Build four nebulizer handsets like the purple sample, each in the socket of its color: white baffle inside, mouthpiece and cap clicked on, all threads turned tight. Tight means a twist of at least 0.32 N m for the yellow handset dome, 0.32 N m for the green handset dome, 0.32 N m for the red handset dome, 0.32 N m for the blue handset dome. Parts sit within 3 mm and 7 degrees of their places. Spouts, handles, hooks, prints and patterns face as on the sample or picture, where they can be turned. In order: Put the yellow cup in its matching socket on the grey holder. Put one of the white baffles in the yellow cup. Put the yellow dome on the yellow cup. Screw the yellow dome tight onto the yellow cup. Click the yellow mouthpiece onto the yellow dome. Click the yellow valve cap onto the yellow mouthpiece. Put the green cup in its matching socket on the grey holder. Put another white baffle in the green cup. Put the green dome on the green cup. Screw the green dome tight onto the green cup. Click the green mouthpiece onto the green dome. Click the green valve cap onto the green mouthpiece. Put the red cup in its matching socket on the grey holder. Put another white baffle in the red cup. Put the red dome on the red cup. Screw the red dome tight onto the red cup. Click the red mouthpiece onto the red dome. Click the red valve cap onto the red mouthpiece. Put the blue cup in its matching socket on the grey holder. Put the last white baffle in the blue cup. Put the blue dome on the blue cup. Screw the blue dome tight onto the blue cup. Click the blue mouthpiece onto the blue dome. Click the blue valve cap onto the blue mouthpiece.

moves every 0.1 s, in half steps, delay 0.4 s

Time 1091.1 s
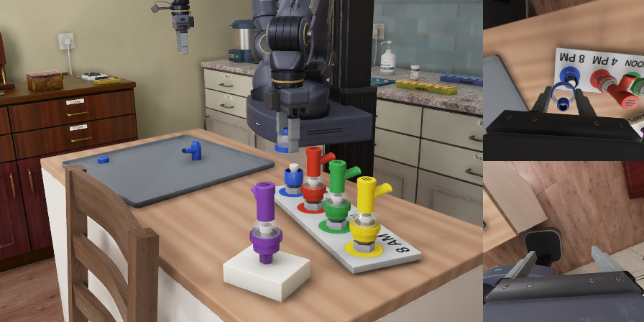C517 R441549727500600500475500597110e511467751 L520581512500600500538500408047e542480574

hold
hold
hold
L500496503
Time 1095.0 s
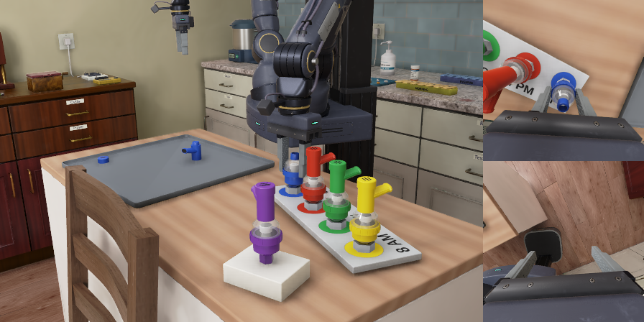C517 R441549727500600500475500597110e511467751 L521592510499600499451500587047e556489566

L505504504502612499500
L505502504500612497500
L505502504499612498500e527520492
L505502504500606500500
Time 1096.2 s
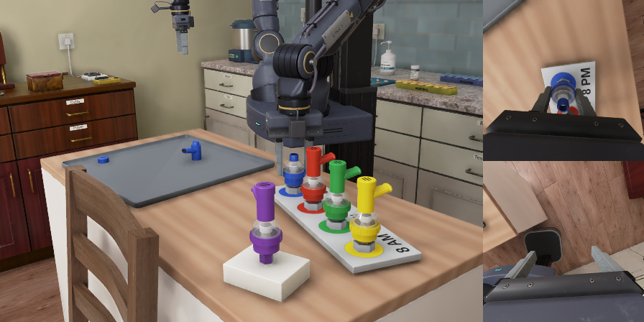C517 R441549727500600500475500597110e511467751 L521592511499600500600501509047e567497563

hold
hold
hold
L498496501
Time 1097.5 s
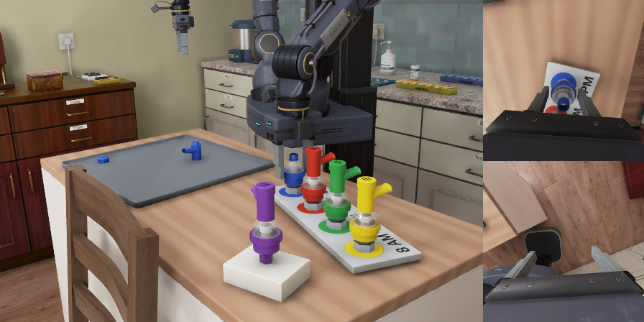C517 R441549727500600500475500597110e511467751 L520592511500600500579500562057e563494563

L501498502500402500500
L501498502500398500500
L501498502501398502500
L501498502501400502500e485494504
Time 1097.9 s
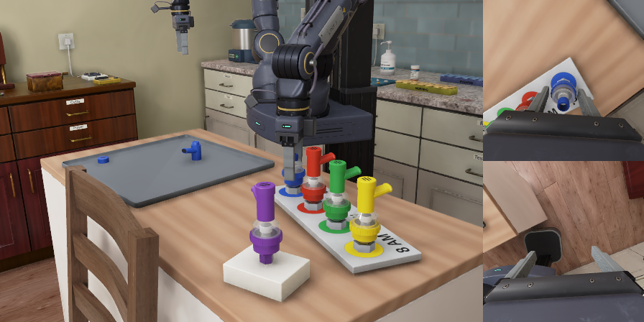C517 R441549727500600500475500597110e511467751 L520592511500600500514500599057e559491564

L501498502500398500500
L501498502500398500500
L500498503500400500500
L502498503500400500500e487494502
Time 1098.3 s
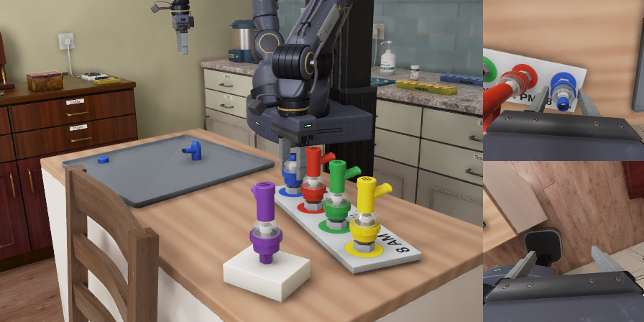C517 R441549727500600500475500597110e511467751 L520592511500600500441500581057e554489565

L502498503500398500500
L501498502500400500500
L500498500500400500500
L501498502500400500500
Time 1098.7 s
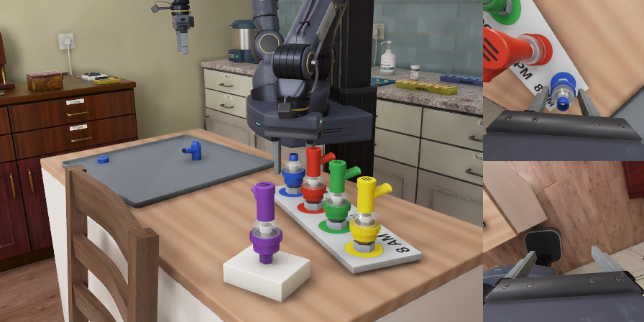C517 R441549727500600500475500597110e511467751 L520592511500600500401500516057e550487566

L501498502500398500500e488496504
L501498502500398500500
L501498502500398500500
L500498503498400501500
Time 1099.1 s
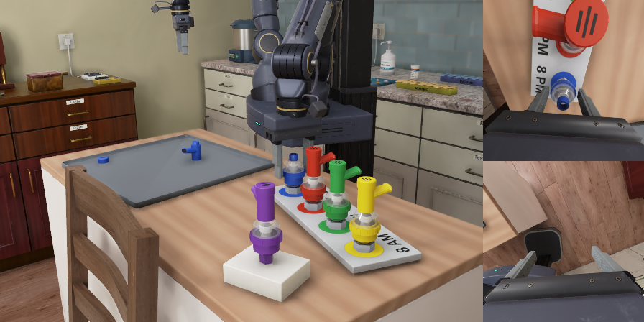C517 R441549727500600500475500597110e511467751 L520592511500600500417500444057e546486567

L501498502498398501500
L502498503500406500500
L501498502500420500500e491500502
L501500502500446500500
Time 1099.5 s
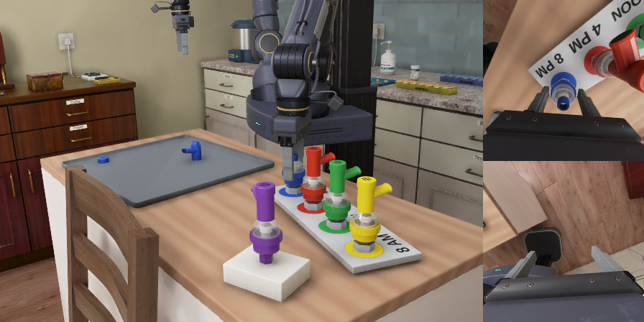C517 R441549727500600500475500597110e511467751 L520592510500600500480500402057e543485568

hold
L501498502500496500500
hold
hold
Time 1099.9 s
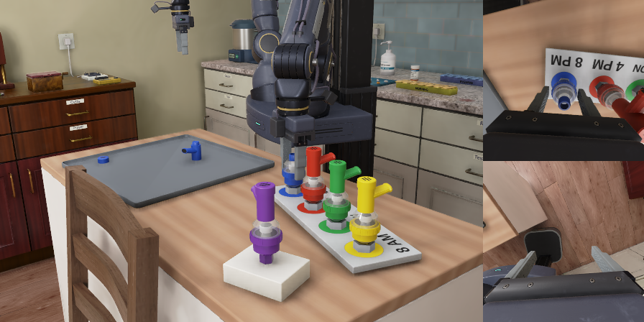C517 R440549727500600500475500597110e511467751 L520592511500600500544500410057e540485569

L501498502500500500496
hold
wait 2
L502498503500500500496
hold
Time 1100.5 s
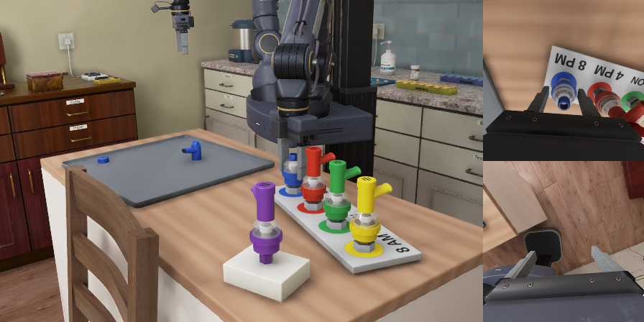C517 R441549727500600500475500597110e511467751 L520592511500600500549500413056e540485569

L501498502500500500496
hold
hold
hold
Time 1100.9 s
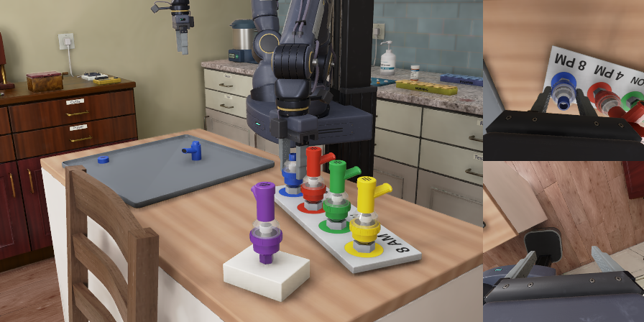C517 R441549727500600500475500597110e511467751 L520592511500600500549500413049e540485569

L501500502498500501496
L501504502
L501504502500516500500
L501504502500544500500
L501504502500574500500
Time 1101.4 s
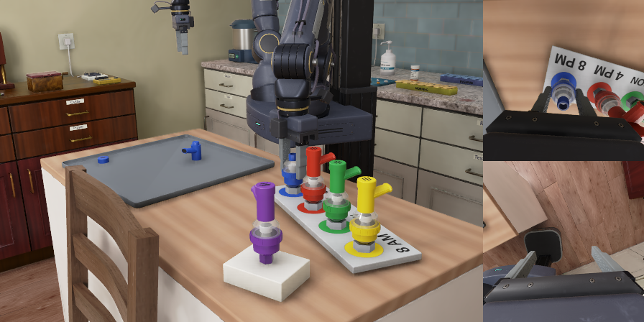C517 R441549727500600500475500597110e511467751 L520592511500600500549500413047e540485569

L501504502500594500500
L501504502500604500500
L501504502500610500500e524508492
L501504502500610500500
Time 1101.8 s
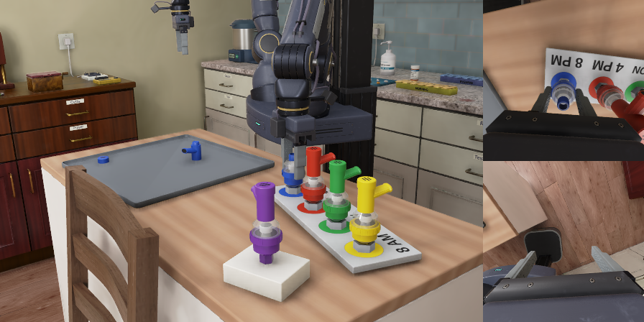C517 R441549727500600500475500597110e511467751 L520592511500600500520500402047e541485568

L501504502501612502500
L501504502501612502500
L500504503500612500500
L500504503500608500500e522508493
